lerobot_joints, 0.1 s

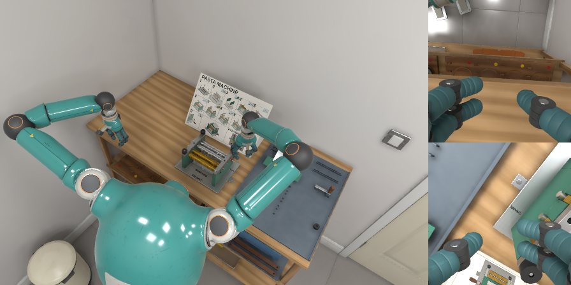R joints 135 66 -125 104 -59 64 114, 465 -220 164, 1 0 -100, -37 93 0, 31, tips 0 -24 145, 12 24 146, -12 24 147. L joints 127 103 -103 128 -69 86 120, 332 330 200, 0 -1 -100, 29 96 -1, 31, tips 0 25 146, 12 -23 146, -12 -23 147. Torso joints 471. Base. Camera -371 -264 1249, 62 13 -78, 29 -96 6
{"right_j1.pos": 135.0, "right_j2.pos": 65.5, "right_j3.pos": -124.9, "right_j4.pos": 103.9, "right_j5.pos": -58.7, "right_j6.pos": 64.4, "right_j7.pos": 114.3, "right_grip.pos": 25, "right_thumb_x.pos": 0.0, "right_thumb_y.pos": -24.4, "right_thumb_z.pos": 145.4, "right_index_x.pos": 11.5, "right_index_y.pos": 23.8, "right_index_z.pos": 146.3, "right_middle_x.pos": -11.5, "right_middle_y.pos": 23.7, "right_middle_z.pos": 146.7, "left_j1.pos": 126.5, "left_j2.pos": 102.8, "left_j3.pos": -102.9, "left_j4.pos": 128.1, "left_j5.pos": -68.7, "left_j6.pos": 86.0, "left_j7.pos": 120.2, "left_grip.pos": 24, "left_thumb_x.pos": 0.0, "left_thumb_y.pos": 24.6, "left_thumb_z.pos": 145.5, "left_index_x.pos": 11.5, "left_index_y.pos": -23.1, "left_index_z.pos": 146.4, "left_middle_x.pos": -11.5, "left_middle_y.pos": -23.3, "left_middle_z.pos": 146.6, "t1.pos": 470.9, "forward.pos": 0.0, "left.pos": 0.0, "turn_left.pos": 0.0}

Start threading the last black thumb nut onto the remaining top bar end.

{"right_j1.pos": 133.1, "right_j2.pos": 75.6, "right_j3.pos": -124.3, "right_j4.pos": 109.4, "right_j5.pos": -64.8, "right_j6.pos": 66.0, "right_j7.pos": 102.2, "right_grip.pos": 25, "right_thumb_x.pos": 0.0, "right_thumb_y.pos": -24.2, "right_thumb_z.pos": 145.4, "right_index_x.pos": 11.5, "right_index_y.pos": 23.6, "right_index_z.pos": 146.3, "right_middle_x.pos": -11.5, "right_middle_y.pos": 23.8, "right_middle_z.pos": 146.7, "left_j1.pos": 126.8, "left_j2.pos": 103.0, "left_j3.pos": -102.7, "left_j4.pos": 128.2, "left_j5.pos": -68.6, "left_j6.pos": 86.3, "left_j7.pos": 120.4, "left_grip.pos": 24, "left_thumb_x.pos": 0.0, "left_thumb_y.pos": 24.0, "left_thumb_z.pos": 145.8, "left_index_x.pos": 11.5, "left_index_y.pos": -22.4, "left_index_z.pos": 146.3, "left_middle_x.pos": -11.5, "left_middle_y.pos": -23.6, "left_middle_z.pos": 146.6, "t1.pos": 469.8, "forward.pos": 0.0, "left.pos": 0.0, "turn_left.pos": 0.0}
